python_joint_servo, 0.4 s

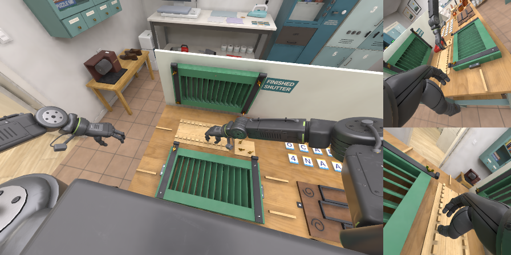R joints 81 29 -119 94 77 -21 1, 472 -15 93, 0 0 -100, 32 95 0, 26, tips 12 20 104, 20 59 105, 5 59 105, -8 34 56, -18 33 50. L joints 80 110 -103 120 118 -48 -67, 303 395 211, 0 0 -100, -51 86 0, 53, tips 13 -6 104, 20 -72 105, 6 -72 105, -8 -34 55, -18 -33 50. Torso joints 829. Base. Camera 123 18 688, 56 13 -82, 22 -98 0
right.servo_j([1.408, 0.498, -2.071, 1.646, 1.338, -0.365, 0.019])
right.gripper.move(0.026)
right.move_thumb(0.012, 0.020, 0.104)
right.move_index(0.020, 0.059, 0.105)
right.move_middle(0.005, 0.059, 0.105)
right.move_ring(-0.008, 0.034, 0.056)
right.move_little(-0.018, 0.033, 0.050)
left.servo_j([1.396, 1.924, -1.793, 2.102, 2.054, -0.845, -1.174])
left.gripper.move(0.053)
left.move_thumb(0.013, -0.006, 0.104)
left.move_index(0.020, -0.072, 0.105)
left.move_middle(0.006, -0.072, 0.105)
left.move_ring(-0.008, -0.034, 0.055)
left.move_little(-0.018, -0.033, 0.050)
torso.move(0.829)
base.move(0.000, 0.000, 0.000)

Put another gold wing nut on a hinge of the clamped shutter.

right.servo_j([1.321, 0.703, -1.913, 1.502, 1.879, -0.499, -0.749])
right.gripper.move(0.027)
right.move_index(0.020, 0.058, 0.105)
right.move_middle(0.005, 0.060, 0.105)
right.move_little(-0.018, 0.032, 0.049)
left.servo_j([1.397, 1.924, -1.792, 2.102, 2.054, -0.846, -1.175])
left.gripper.move(0.054)
left.move_little(-0.017, -0.033, 0.049)
